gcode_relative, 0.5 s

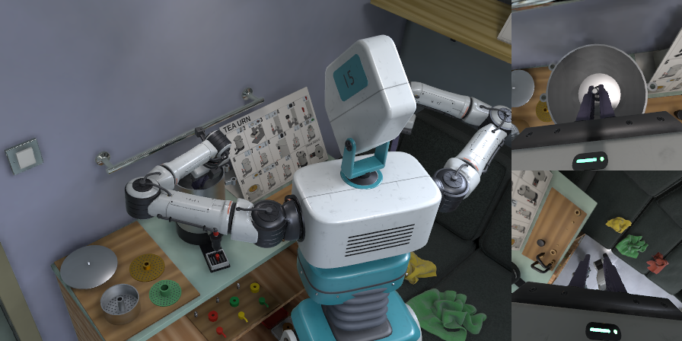R 370 -241 289, 0 0 -100, -61 -79 0, 32. L 485 340 195, 39 20 -90, 45 -90 0, 11. Base. Camera -824 520 1384, 73 -21 -65, -26 -97 1

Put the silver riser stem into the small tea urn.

T2 G91 G1 X0.3 Y0.0 Z-11.2 A0.0 B0.0 C0.0 S0.0
